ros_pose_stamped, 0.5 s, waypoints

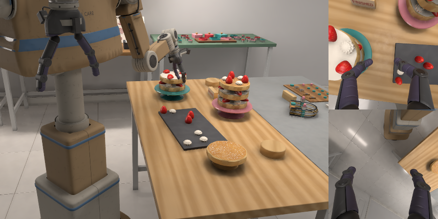R 366 -249 1301, 0 0 -100, 0 100 0, 126, tips 0 -74 146, 0 74 147. L 51 664 1012, 18 25 -95, 87 -50 4, 50, tips 0 34 146, 0 -33 147. Base. Camera 941 -661 1522, -55 73 -40, 79 61 3
right_pose: {position: {x: 0.3657, y: -0.2490, z: 1.3005}, orientation: {x: 0.000, y: -1.000, z: 0.002, w: 0.001}}
right_gripper: {position: 0.1261}
right_thumb: {thumb_x: 0.0000, thumb_y: -0.0744, thumb_z: 0.1461}
right_index: {index_x: 0.0000, index_y: 0.0737, index_z: 0.1467}
left_pose: {position: {x: 0.0506, y: 0.6643, z: 1.0125}, orientation: {x: -0.854, y: -0.496, z: -0.142, w: 0.061}}
left_gripper: {position: 0.0499}
left_thumb: {thumb_x: 0.0000, thumb_y: 0.0337, thumb_z: 0.1462}
left_index: {index_x: 0.0000, index_y: -0.0329, index_z: 0.1467}
base: {forward: 0.0000, left: 0.0000, turn_left: 0.000}

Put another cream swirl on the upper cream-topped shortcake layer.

right_pose: {position: {x: 0.3657, y: -0.2495, z: 1.3004}, orientation: {x: 0.000, y: -1.000, z: 0.001, w: 0.002}}
right_index: {index_x: 0.0000, index_y: 0.0736, index_z: 0.1468}
left_pose: {position: {x: 0.0837, y: 0.5487, z: 0.9188}, orientation: {x: -0.939, y: -0.281, z: -0.191, w: 0.056}}
left_gripper: {position: 0.0503}
left_thumb: {thumb_x: 0.0000, thumb_y: 0.0344, thumb_z: 0.1462}
left_index: {index_x: 0.0000, index_y: -0.0328, index_z: 0.1468}
base: {forward: -0.0001, left: 0.0000, turn_left: 0.000}
